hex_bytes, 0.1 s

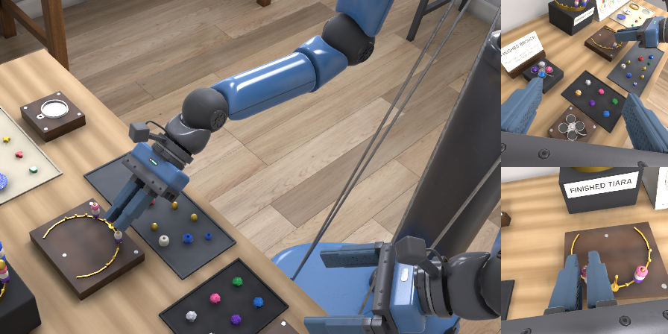R -116 776 606, -55 58 -60, -73 0 68, 12. L 175 638 410, -82 53 23, 27 0 96, 94. Base. Camera 861, 9 72 69, 99 -12 0

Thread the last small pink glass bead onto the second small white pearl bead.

7DD804816800800800EC6800800800800800800000800800800
